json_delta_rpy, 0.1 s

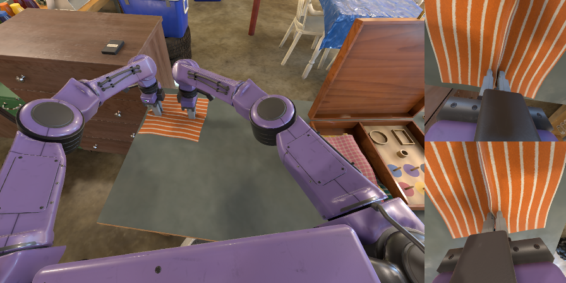R 624 16 14, 1 0 -100, 97 -25 1, 9. L 662 160 13, 0 -1 -100, -97 25 0, 14. Base. Camera 117 -8 582, 54 -6 -84, -12 -99 0

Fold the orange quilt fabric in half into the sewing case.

{"right": {"position": {"x": -0.3, "y": 0.0, "z": 0.5}, "grip": 0.07}, "left": {"rotation": {"roll": -0.1, "pitch": 0.0, "yaw": -0.2}, "grip": 0.09}}
